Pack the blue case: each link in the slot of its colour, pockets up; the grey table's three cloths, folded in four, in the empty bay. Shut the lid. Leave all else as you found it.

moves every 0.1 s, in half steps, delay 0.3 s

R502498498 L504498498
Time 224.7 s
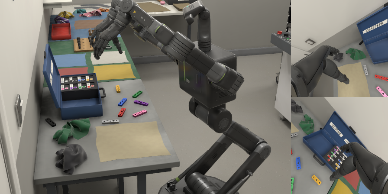C526 R441662751500600500411500455096t515488623i521606624m504606625r487607622l472604602e495664812 L456644660500600500589500545096t515512623i521394624m504394625r487393622l472396602e532624620

hold
Ri501500500r500489501l500498501
Ri502500500m501500500r500458494l502476507 L502498498
Rm502500500r502436467l506446496
Rm502500500r503448447l507438468
Ri501500500r502475456l504461454
Rl502488462
Rl500500484
Ri500498501r500501495l501501494
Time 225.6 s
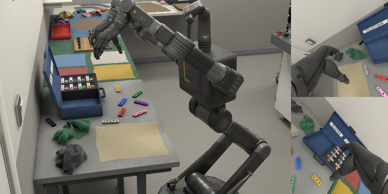C526 R441662751500600500411500455096t515488623i523606624m506606625r489543592l477551599e495664812 L456644660500600500589500545096t515512623i521394624m504394625r487393622l472396602e532624620

R506506502500502500500t500506501i500491501m500494500
R510520506500504500500t500511501i500486501m500488500
R514538511500506500500t500511501i500488500m500488500
R517552515500508500500t500513500i500490499m500488500
R521568519500512500500t500513500i500489500m500488500
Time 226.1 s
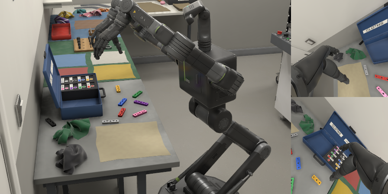C526 R441663751500600500410500455096t515489623i524602625m506605625r490540567l479539560e495664812 L456644660500600500589500545096t515512623i521394624m504394625r487393622l472396602e532624620

R525580523500514500500t500513500i500488500m500488500
R527590525500514500500t500512500i500494500m500488500
R527592525500514500500t500504500i500495500m500495500
R527592525500516500500t500503500i500497500m500495500e567550521
R527590525500516500500t500503500
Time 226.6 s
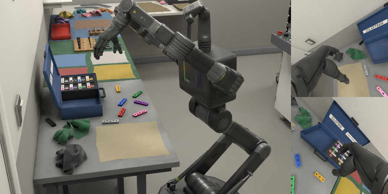C526 R445678756500600500407500463060t515509624i524582625m506585625r490540567l479539559e504673818 L456644660500600500589500545096t515512623i521394624m504394625r487393622l472396602e532624620

R525588523500514500500t500504500r500500499
R523580521502512500500t501513498i500494499m500493498r500500497l500500498
R521570519500512500500t500501500i500499500m500499500r500500499l500499500
R517556515500510500500l500500501e546522504
R514542511500508500500r500500501
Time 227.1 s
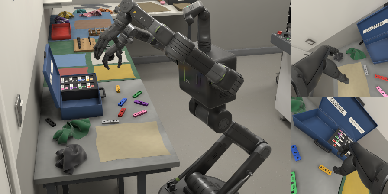C526 R451701763500600500403500476045t515517624i523577625m506577625r490540566l479539559e521684824 L456644660500600500589500545096t515512623i521394624m504394625r487393622l472396602e532624620

R508530506
R506518504
hold
hold
hold
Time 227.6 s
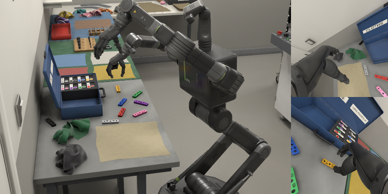C526 R455715767500600500401500483043t515518624i523575625m506576625r490540566l479539560e532688826 L456644661500600500589500545096t515512623i521394624m504394625r487393622l472396602e532623620

R502498498500502500500
R502502498
R502516498
R502530498
R504540496
R504544496
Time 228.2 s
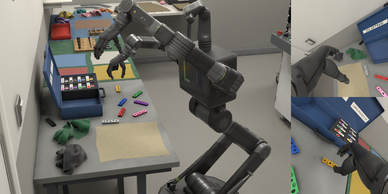C526 R455717767500600500401500484043t515518624i523576625m506576625r490540566l479539560e533688826 L456644660500600500589500545096t515512623i521394624m504394625r487393622l472396602e532624620

R504546496e514506501
R502544498500502500500e508508498
R502540498e506506498
R500532498
R502520498
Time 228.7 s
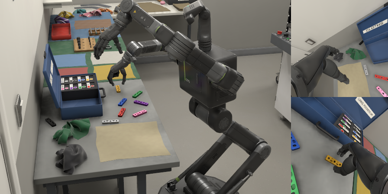C526 R456728767500600500401500484043t515518624i523576625m506576625r490540566l479539560e535688826 L456644660500600500589500545096t515512623i521394624m504394625r487393622l472396602e532624620

hold
hold
hold
hold
hold
R500496498
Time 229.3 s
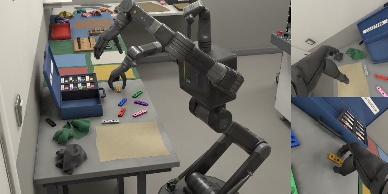C526 R456734766500600500401500485043t515518624i523576625m506576625r490540566l479539560e536689826 L456644660500600500589500545096t515512623i521394624m504394625r487393622l472396602e532624620

hold
R500496498
hold
hold
R502500498
R502502498
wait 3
R500498498t500506500i500495500m500495500
hold
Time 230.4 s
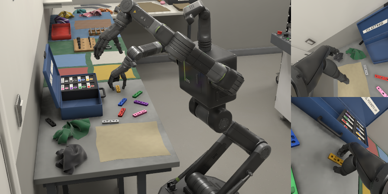C526 R456734766500600500401500485043t515518624i523576625m506576625r490540566l479539560e536689826 L456644660500600500589500545096t515512623i521394624m504394625r487393622l472396602e532624620

Ri500495500m500495500
Rt500504500i500495500m500495500
Rt500504500i500495500m500495500
Rt500504500i500495500m500495500
Rt500504500i500495500m500495500
Rt500504500i500495500m500495500
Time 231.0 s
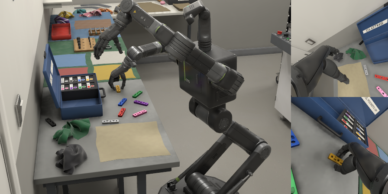C526 R456734766500600500401500485030t515524624i523569625m506569625r490540566l479539560e536689826 L456644660500600500589500545096t515512623i521394624m504394625r487393622l472396602e532624620

Rt500504500i500495500m500495500
Rt499500500i500495500m500499500
Rt500506498i500498499m500497498l500500499
Rt501513496i499495498m500495497r500500498l500500497
Rt502519494i499494497m500492496r500500497l501500497
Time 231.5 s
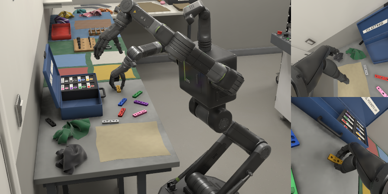C526 R456734766500600500401500485020t515528625i524562626m506563626r490540566l479539560e536689826 L456644660500600500589500545096t515512623i521394624m504394625r487393622l472396602e532624620

Ri499493497r500500497
Ri499492497r500500497l501501498
Rr500500497l501500498
Rl500500498
Rr500500497l500500498
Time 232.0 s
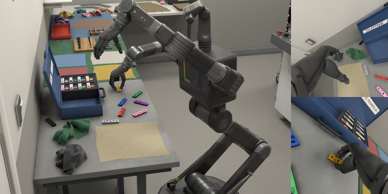C526 R456734766500600500401500485017t515530624i524562625m506562625r490540563l479539557e536689826 L456644660500600500589500545096t515512623i521394624m504394625r487393622l472396602e532624620

hold
Rr500501497l500501498
R500490498
R500480498
R496466500r500501499l500501498
R488456501
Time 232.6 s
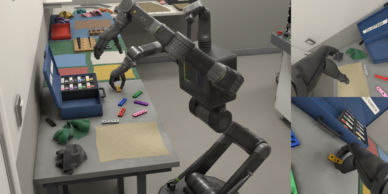C526 R456734766500600500401500485017t515530624i524562625m506562625r490540558l478540553e536689826 L456644660500600500589500545096t515512623i521394624m504394625r487393622l472396602e532624620

R472444505500498500500e472496499
R455436510r499501499e460494498
R439432513502498500500e444486495
R429434515502496500500
R421446516r500502499
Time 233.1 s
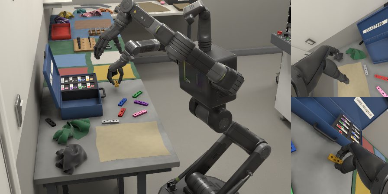C526 R452724767500600500401500484017t515530624i524562625m506562625r490541557l478542551e533688826 L456644660500600500589500545096t515512623i521394624m504394625r487393622l472396602e532624620

R415462516500498502500
R411480518500498502500
R411492518
R423502515
R439508511
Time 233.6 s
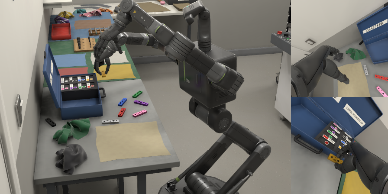C526 R432711771500600500402500482017t515530624i524562625m506562625r490543556l478542551e518682823 L456644660500600500589500545096t515512623i521394624m504394625r487393622l472396602e532624620

R466516506
R488518503
R500512500
hold
hold
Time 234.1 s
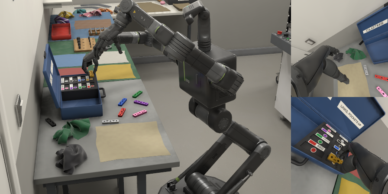C526 R416714774500600500402500481017t515530624i524562625m506562625r490543556l478542551e507676820 L455644660500600500589500545096t515512623i521394624m504394625r487393622l472396602e532624620

hold
hold
Rt503517495
R504496498
hold
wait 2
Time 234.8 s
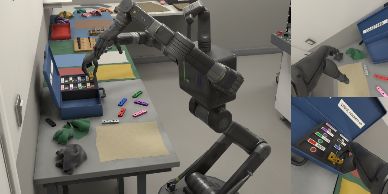C526 R416715774500600500402500481017t515530624i524562625m506562625r490543556l478542551e507676820 L456644660500600500589500545096t515512623i521394624m504394625r487393622l472396602e532624620

R500504500
R500510500
R500514500500502500500
R500514500
R502510500
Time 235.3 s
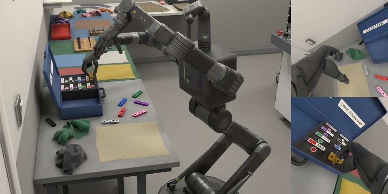C526 R416716774500600500402500481017t516530624i524562625m506562625r490543556l478542551e507676820 L456644660500600500589500545096t515512623i521394624m504394625r487393622l472396602e532624620

R502504500
R502500498
hold
hold
hold
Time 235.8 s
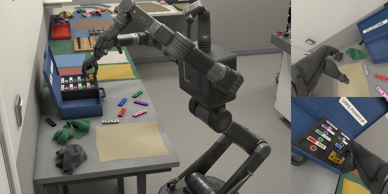C526 R416719775500600500402500482017t516530624i524562625m506562625r490543556l478542551e507676820 L456644660500600500589500545096t515512623i521394624m504394625r487393622l472396602e532624620

Rt500508498i499496499m500496499
Rt501500500i500499500m500499500
Rt500499500i500501500m500501500
Rt500499500i500502500m500502500
Rt500498500i500502500m500503500
Rt500497500i500503500m500503500
Rt500496500i500503500
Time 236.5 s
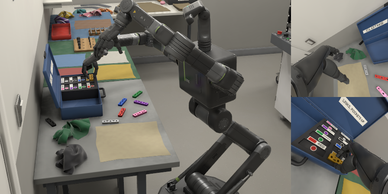C526 R416719775500600500402500482020t516528624i524563625m507563625r490543556l478542551e507676820 L456644660500600500589500545096t515512623i521394624m504394625r487393622l472396602e532624620

hold
Rt500497500
Rt500497500
Rt500496500
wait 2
R504488500
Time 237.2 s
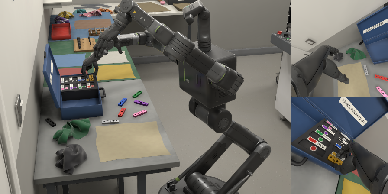C526 R416719775500600500402500482026t516526623i524567625m507566625r490543556l478542551e507676820 L455644660500600500589500545096t515512623i521394624m504394625r487393622l472396602e532624620

R504478498t500496501
R508466492t500496501
R513460487t500500501i500501500m500502500r500499502l500499501
R515458483t499502500r500498506l501498505
R517462481i500501500r500498504l500499504
R515470483i500501500r500497504l500500505
R513478487r500498504l500499504
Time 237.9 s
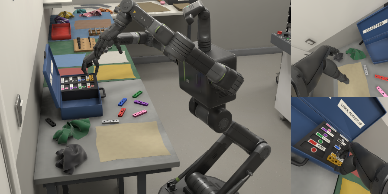C526 R417714774500600500402500482030t516522624i524567625m507567625r490543556l478541551e507676820 L456644660500600500589500545096t515512623i521394624m504394625r487393622l472396602e532624620

Rl501499504
hold
Rr500500502
hold
R502496498r500501501l500500501
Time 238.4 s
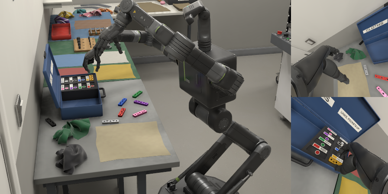C526 R420707770500600500402500482029t515524624i524569625m507568625r490539563l478539558e507676819 L456644660500600500589500545096t515512623i521394624m504394625r487393622l472396602e532624620

R506496490t500494500i500506500m500507500r500501501
R515496479500502500500
R524496463500504500500t500495500
R532496449500506500500
R541496434500508500500
R548496422500510500500
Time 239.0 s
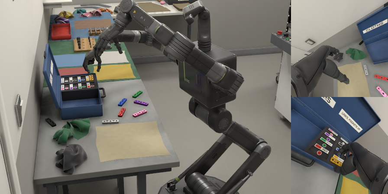C526 R421707768500600500401500483040t515519624i524574625m507574625r490540566l478539560e506676819 L456644660500600500589500545096t515512623i521394624m504394625r487393622l472396602e532624620

R552494414500510500500
R554494410500510500500
R554496410500510500500
R554496410500510498500e448466466 Le498500504
R552496412500510498500
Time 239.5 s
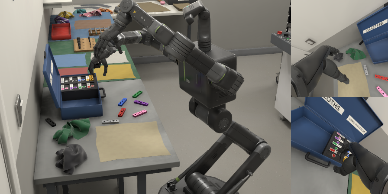C526 R433707750499600500400499491042t515518624i524575625m507575625r490540566l478539560e502673817 L456644660500600500589500545096t515512623i521394624m504394625r487393622l472396602e532624620

R552496412500512500500
R554506412502512500500
R550514414500512500500
R548520414500514500500
R548526412500514498500e430468401
